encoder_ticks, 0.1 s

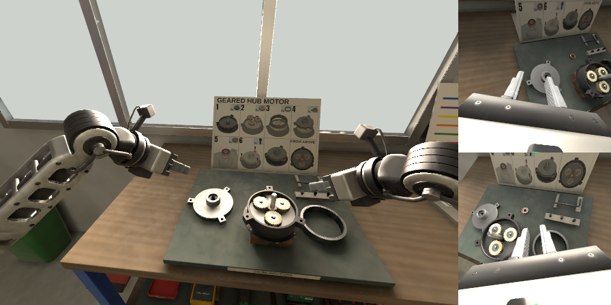R joints 64 63 -60 127 -122 64 37, 480 -174 155, 64 33 -69, 45 -89 0, 22. L joints 44 45 -28 122 -124 85 22, 496 177 175, 63 -33 -70, -47 -88 0, 44. Torso joints 403. Base. Camera 130 9 441, 86 8 -51, 10 -100 0
2779,2760,1368,3493,665,2779,2469,22,2554,2563,1734,3440,633,3011,2293,44,403,0,0,2048

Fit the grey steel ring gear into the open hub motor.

2725,2815,1364,3486,617,2747,2504,22,2554,2563,1733,3440,632,3011,2293,44,403,0,0,2048
